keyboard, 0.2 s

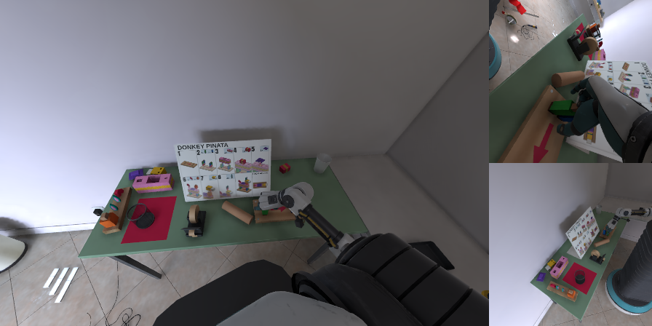R 96 694 378, -4 94 34, -100 -1 -8, 51, tips 15 1 124, 15 92 126, 6 43 71, -10 41 64, -22 39 59. Base. Head -25 46. Camera 769, 0 72 69, 100 0 0

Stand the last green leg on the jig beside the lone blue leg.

> middle 0 1 2 ring 0 0 1
